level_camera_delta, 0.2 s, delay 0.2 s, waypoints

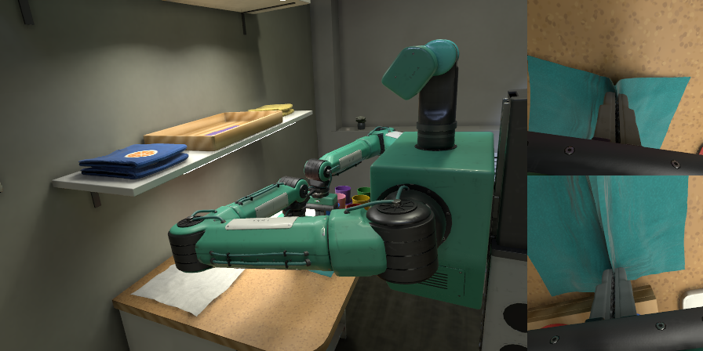R 148 554 1120, 0 100 0, -87 0 49, 2. L 50 555 955, 1 100 -1, -87 1 49, 2. Base. Camera 601, -3 30 95, 100 10 0

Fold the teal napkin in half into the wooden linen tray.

R500466500500500500498 L500466500500501501498 B500500500
